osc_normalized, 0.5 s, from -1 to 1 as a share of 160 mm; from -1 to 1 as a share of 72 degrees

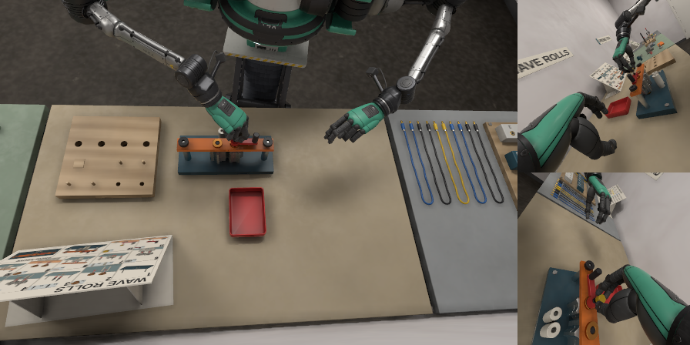R 384 -52 173, 9 5 -99, 34 94 7, 8, tips 15 35 124, 24 57 125, 6 59 125, -10 43 56, -22 42 51. L 339 243 175, 32 -39 -87, -55 67 -50, 50, tips 15 -14 124, 24 -79 126, 6 -79 126, -10 -41 66, -22 -39 59. Base. Camera 827 5 924, -41 3 -91, -13 99 9

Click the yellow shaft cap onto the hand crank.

[-0.007, 0.007, -0.042, -0.004, -0.030, 0.000, 1.00, -0.006, -0.002, -0.003, 0.000, 0.000, 0.000, 0.003, -0.007, -0.007, 0.000, 0.000, 0.000, 0.000, 0.000, 0.000, 0.000, 0.000, 0.000, 0.000, 0.000, 0.000, -0.05, 0.000, 0.000, 0.000, 0.000, 0.000, 0.000, 0.000, 0.000, 0.000, 0.000, 0.000, 0.000, 0.000, 0.000, 0.000, 0.000, 0.000, 0.000]
